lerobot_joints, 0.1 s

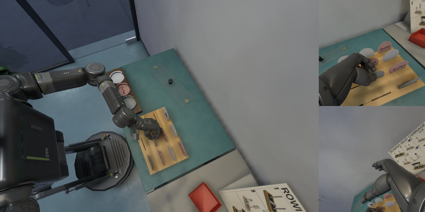R joints 22 60 28 111 -87 61 -109, 462 -371 426, 41 90 -13, 91 -41 0, 96, tips 15 -12 123, 21 106 124, 4 106 125, -13 107 122, -28 104 102. L joints 70 13 -77 97 37 -73 92, 490 -110 86, -6 -42 -90, -100 -1 8, 6, tips 15 -36 124, 24 -57 125, 6 -57 125, -10 -41 66, -21 -40 59. Torso joints 271. Base. Camera 472 -249 840, 13 36 -92, 93 -37 -1
{"right_j1.pos": 22.0, "right_j2.pos": 59.5, "right_j3.pos": 27.8, "right_j4.pos": 110.7, "right_j5.pos": -87.0, "right_j6.pos": 61.2, "right_j7.pos": -108.8, "right_grip.pos": 100, "right_thumb_x.pos": 14.9, "right_thumb_y.pos": -12.0, "right_thumb_z.pos": 123.1, "right_index_x.pos": 21.1, "right_index_y.pos": 105.6, "right_index_z.pos": 124.2, "right_middle_x.pos": 3.9, "right_middle_y.pos": 106.3, "right_middle_z.pos": 125.3, "right_ring_x.pos": -12.5, "right_ring_y.pos": 106.7, "right_ring_z.pos": 121.6, "right_little_x.pos": -28.1, "right_little_y.pos": 104.4, "right_little_z.pos": 102.2, "left_j1.pos": 69.6, "left_j2.pos": 13.0, "left_j3.pos": -77.2, "left_j4.pos": 97.2, "left_j5.pos": 37.5, "left_j6.pos": -73.1, "left_j7.pos": 91.9, "left_grip.pos": 6, "left_thumb_x.pos": 15.4, "left_thumb_y.pos": -35.9, "left_thumb_z.pos": 124.1, "left_index_x.pos": 23.6, "left_index_y.pos": -57.4, "left_index_z.pos": 125.1, "left_middle_x.pos": 6.2, "left_middle_y.pos": -56.6, "left_middle_z.pos": 124.7, "left_ring_x.pos": -9.8, "left_ring_y.pos": -40.6, "left_ring_z.pos": 65.9, "left_little_x.pos": -21.1, "left_little_y.pos": -39.6, "left_little_z.pos": 59.5, "t1.pos": 271.1, "forward.pos": 0.0, "left.pos": 0.0, "turn_left.pos": 0.0}

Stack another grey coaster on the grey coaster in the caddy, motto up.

{"right_j1.pos": 22.0, "right_j2.pos": 59.5, "right_j3.pos": 27.8, "right_j4.pos": 110.7, "right_j5.pos": -87.0, "right_j6.pos": 61.2, "right_j7.pos": -108.8, "right_grip.pos": 100, "right_thumb_x.pos": 14.9, "right_thumb_y.pos": -12.0, "right_thumb_z.pos": 123.1, "right_index_x.pos": 21.1, "right_index_y.pos": 105.6, "right_index_z.pos": 124.3, "right_middle_x.pos": 3.9, "right_middle_y.pos": 106.3, "right_middle_z.pos": 125.3, "right_ring_x.pos": -12.6, "right_ring_y.pos": 106.7, "right_ring_z.pos": 121.6, "right_little_x.pos": -28.2, "right_little_y.pos": 104.3, "right_little_z.pos": 102.2, "left_j1.pos": 69.4, "left_j2.pos": 12.9, "left_j3.pos": -77.3, "left_j4.pos": 97.1, "left_j5.pos": 37.1, "left_j6.pos": -73.0, "left_j7.pos": 92.1, "left_grip.pos": 0, "left_thumb_x.pos": 15.4, "left_thumb_y.pos": -38.2, "left_thumb_z.pos": 124.1, "left_index_x.pos": 23.6, "left_index_y.pos": -53.4, "left_index_z.pos": 125.1, "left_middle_x.pos": 6.2, "left_middle_y.pos": -52.7, "left_middle_z.pos": 124.8, "left_ring_x.pos": -9.8, "left_ring_y.pos": -40.7, "left_ring_z.pos": 65.1, "left_little_x.pos": -20.9, "left_little_y.pos": -39.6, "left_little_z.pos": 59.6, "t1.pos": 271.2, "forward.pos": -0.1, "left.pos": -0.1, "turn_left.pos": 0.0}
